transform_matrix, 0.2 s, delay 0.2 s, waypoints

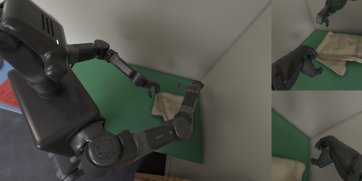R 750 -218 149, 37 -18 -91, 88 39 28, 41, tips 15 19 124, 21 75 125, 4 75 125, -12 76 122, -28 78 109. L 476 -70 146, 3 -32 -95, -100 -1 -3, 41, tips 15 -19 124, 21 -75 125, 4 -75 125, -12 -75 122, -28 -77 109. Base. Camera 32 -289 885, 41 36 -84, 77 -62 11
right matrix: -0.302 0.878 0.373 0.750 0.905 0.387 -0.178 -0.218 -0.300 0.284 -0.911 0.149; gripper: 0.041; thumb: 0.015 0.019 0.124; index: 0.021 0.075 0.125; middle: 0.004 0.075 0.125; ring: -0.012 0.076 0.122; little: -0.028 0.078 0.109
left matrix: -0.005 -1.000 0.029 0.476 -0.946 -0.005 -0.324 -0.070 0.324 -0.029 -0.946 0.146; gripper: 0.041; thumb: 0.015 -0.019 0.124; index: 0.021 -0.075 0.125; middle: 0.004 -0.075 0.125; ring: -0.012 -0.075 0.122; little: -0.028 -0.077 0.109
base: 0.000 0.000 0.000

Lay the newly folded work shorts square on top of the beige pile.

right matrix: -0.302 0.878 0.372 0.749 0.905 0.387 -0.177 -0.218 -0.299 0.284 -0.911 0.149; index: 0.021 0.074 0.125; ring: -0.013 0.075 0.122
left matrix: -0.012 -0.996 0.083 0.425 -0.959 -0.012 -0.284 -0.076 0.284 -0.083 -0.955 0.144; index: 0.021 -0.075 0.126; ring: -0.013 -0.076 0.122; little: -0.028 -0.078 0.109
